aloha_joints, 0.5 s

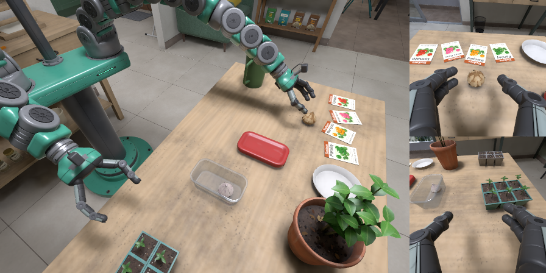R joints -11 11 27 29 3 -9 34, 784 -183 881, 82 14 -56, 17 -99 0, 90, tips 0 -54 145, 12 54 147, -12 53 147. L joints 17 24 1 11 37 4 47, 983 484 848, 80 14 -59, 17 -99 0, 72, tips 0 45 146, 12 -44 146, -12 -44 147. Camera 1073 -193 1328, -43 49 -76, 76 65 -2
[0.297, 0.414, 0.018, 0.200, 0.649, 0.068, 0.828, 0.57, 0.000, 0.045, 0.146, 0.012, -0.044, 0.146, -0.012, -0.044, 0.147, -0.198, 0.193, 0.468, 0.506, 0.059, -0.155, 0.595, 0.72, 0.000, -0.054, 0.145, 0.012, 0.054, 0.147, -0.012, 0.053, 0.147]

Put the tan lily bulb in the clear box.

[0.254, 0.465, 0.048, 0.152, 0.584, 0.081, 0.882, 0.45, 0.000, 0.037, 0.146, 0.012, -0.036, 0.146, -0.012, -0.036, 0.147, -0.199, 0.193, 0.468, 0.506, 0.059, -0.155, 0.595, 0.72, 0.000, -0.055, 0.145, 0.012, 0.054, 0.146, -0.012, 0.053, 0.146]
